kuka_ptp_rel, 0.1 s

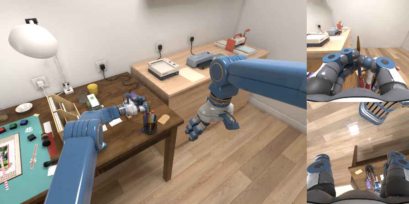R joints -12 27 8 91 -24 71 -86, 478 -100 326, 0 0 -100, -41 91 0, 115, tips 0 -72 116, 15 70 117, -15 70 117. L joints 13 75 -20 49 104 70 -37, 744 195 183, 67 -74 -4, -74 -67 6, 0, tips 0 11 108, 15 -7 111, -15 -9 111. Torso joints 151. Camera 65 16 747, 77 15 -62, 19 -98 0

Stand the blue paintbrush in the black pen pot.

L: GRIP(7.4)
L: SET_thumb({thumb_x 0.0, thumb_y 3.5, thumb_z -0.1})
L: SET_index({index_x 0.0, index_y -6.3, index_z -1.3})
L: SET_middle({middle_x 0.0, middle_y -5.3, middle_z 1.6})
